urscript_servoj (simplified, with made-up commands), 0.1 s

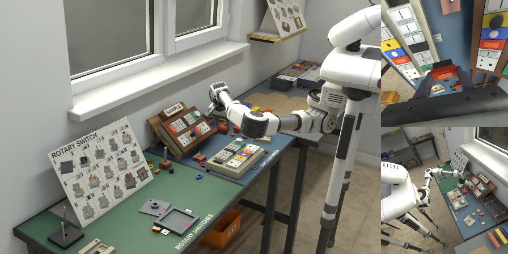R joints -65 97 85 114 69 77 46, 684 -9 146, 0 -32 -95, 100 -6 2, 54. Torso joints 665. Base. Camera -41 1643 971, 44 -80 -42, -87 -49 3
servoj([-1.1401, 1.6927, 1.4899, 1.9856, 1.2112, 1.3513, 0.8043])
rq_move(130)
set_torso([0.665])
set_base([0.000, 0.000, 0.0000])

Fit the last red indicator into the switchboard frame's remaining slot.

servoj([-1.2896, 1.6395, 1.4692, 1.9970, 1.1669, 1.3873, 0.9365])
rq_move(152)
